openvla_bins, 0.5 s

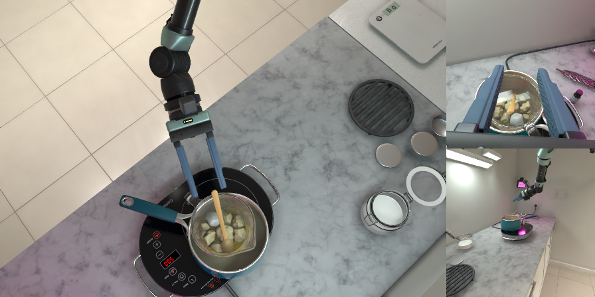R -29 72 797, 29 96 4, -95 29 -7, 44. Camera 1089, -4 -37 -93

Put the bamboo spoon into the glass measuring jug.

127 126 127 129 128 128 139
